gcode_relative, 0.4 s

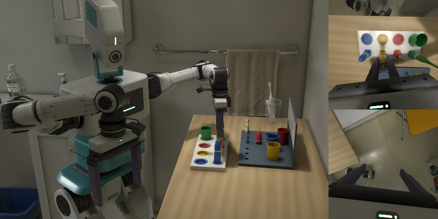R 497 -353 250, 0 0 -100, 0 -100 0, 128. L 338 358 122, 0 1 -100, -64 77 0, 26. Base. Camera 1215 -937 816, -64 69 -35, 74 67 -4

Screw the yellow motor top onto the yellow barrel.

T2 G91 G1 X-0.5 Y-4.2 Z-6.3 A-0.1 B-0.2 C0.4 S19.8
